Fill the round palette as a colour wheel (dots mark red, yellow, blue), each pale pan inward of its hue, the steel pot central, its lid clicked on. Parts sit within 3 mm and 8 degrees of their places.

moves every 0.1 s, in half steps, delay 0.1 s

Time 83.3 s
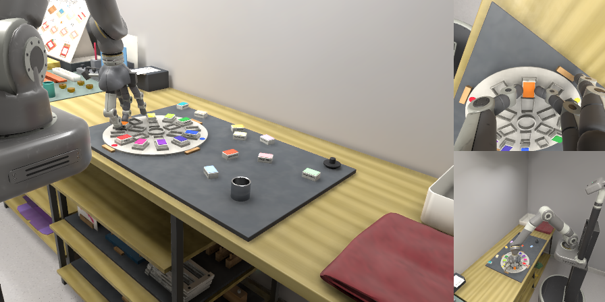C525 R427611545505600505523494597021t500475675i530595676m500520677r470594676e420467477

R500498500t500498500m500501500
R500498500t500497500m500502499
R500494500t500496500m500504499
R502488499500498500500t500494500i500509496m500507500r500509496
R506476495500496500500t500496501i500517491m500507501r500517491
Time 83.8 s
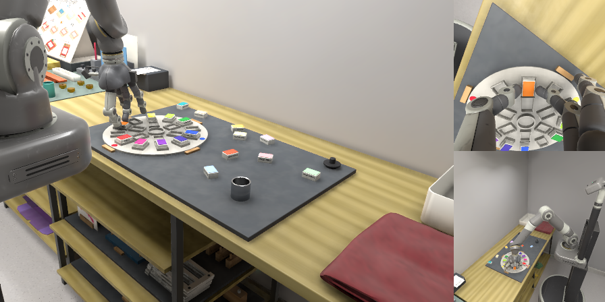C525 R427609545505600505522494597030t500471675i530596676m500525677r470596676e420467476

R516466491500494500500t500497501i500521487r500517491
R534464483500488500500i500518487m500503501r500516489
R551470473500482500500t500499500i500512491r500514489
R569476467500478500500i500509493r500511491
R579484461498478501500r500508494
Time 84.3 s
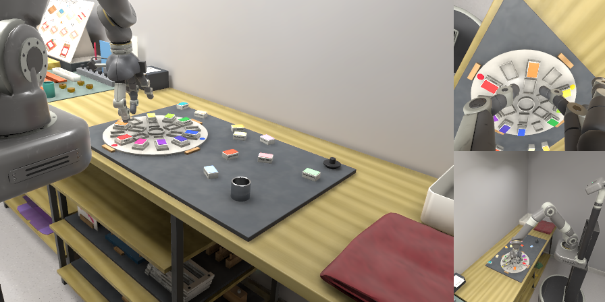C525 R438601540505600507509493599039t500468676i530622660m500530678r470621660e427460467

R585492455498478501500
R587496455500478500500i500501499
R588498456500478500500
R586500457500478500500
R588500456499478498500
